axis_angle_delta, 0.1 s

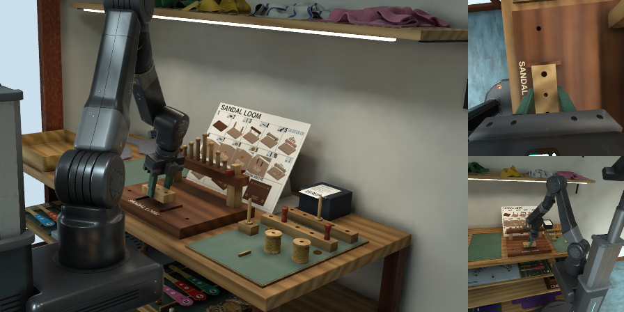R 421 253 71, 0 27 -96, 100 0 0, 44. Base. Camera -524 -1056 626, 66 70 -26, 73 -68 5

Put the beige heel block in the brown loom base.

position: 0.0 0.0 -0.6; rotation: 0.99 -0.15 -0.09 0.8; gripper: 3.3
